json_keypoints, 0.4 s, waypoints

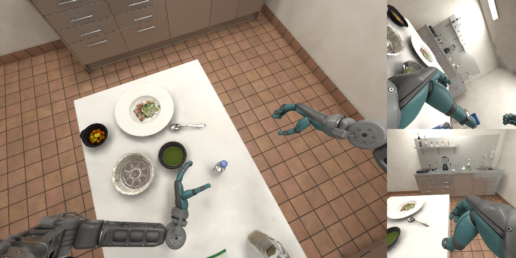R 499 -235 287, -18 54 -82, 95 30 -1, 49, tips 15 15 124, 21 78 125, 4 79 125, -13 79 122. L 288 8 159, 77 -64 8, -64 -76 8, 95, tips 36 9 123, 21 -101 125, 4 -101 126, -13 -101 121. Base. Head 11 69. Camera 215 11 830, 35 7 -93, 20 -98 0
{"right": {"points": [520.0, -299.8, 385.0, 465.9, -245.1, 286.8, 531.3, -224.2, 286.4], "thumb": [15.0, 14.9, 124.1], "index": [20.8, 78.4, 125.4], "middle": [4.2, 78.7, 125.1], "ring": [-12.8, 79.3, 122.0]}, "left": {"points": [195.9, 84.4, 149.7, 251.2, -35.9, 163.2, 324.9, 52.1, 154.6], "thumb": [36.2, 9.1, 123.2], "index": [20.7, -101.3, 125.3], "middle": [3.7, -100.6, 125.6], "ring": [-12.6, -101.3, 121.3]}, "base": [0.0, 0.0, 0.000], "head": [0.200, 1.202]}

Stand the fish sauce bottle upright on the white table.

{"right": {"points": [520.3, -299.7, 385.2, 466.2, -245.0, 286.9, 531.5, -224.1, 286.5], "thumb": [15.2, 14.9, 124.1], "index": [21.1, 79.0, 125.8]}, "left": {"points": [206.9, 124.4, 211.4, 262.2, 4.2, 225.7, 335.9, 92.3, 217.3], "thumb": [36.1, 9.2, 123.3], "index": [20.1, -100.6, 125.9], "middle": [3.7, -100.7, 125.6]}, "base": [-0.1, 0.1, 0.000]}
